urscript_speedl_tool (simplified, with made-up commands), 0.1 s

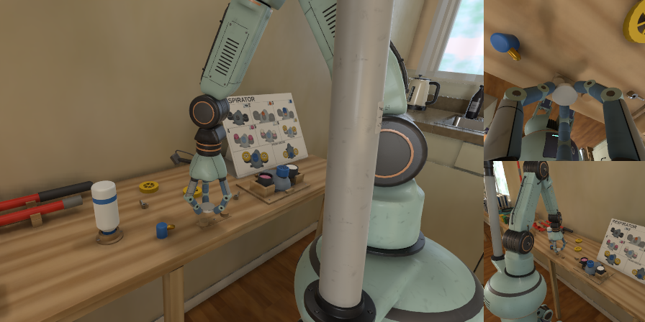R -61 386 612, 0 100 0, 74 0 67, 36, tips 0 -25 146, 23 13 146, -24 13 146. Base. Camera 438, 3 38 92, 100 -8 0

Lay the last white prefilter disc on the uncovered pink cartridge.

speedl(in_tool([0.024, 0.183, -0.107, 0.00, 0.00, 0.00]), a=5)
rq_move(216)
set_thumb([0.000, 0.000, 0.000])
set_index([0.000, 0.000, 0.000])
set_middle([0.000, 0.000, 0.000])
set_base([0.000, 0.000, 0.00])
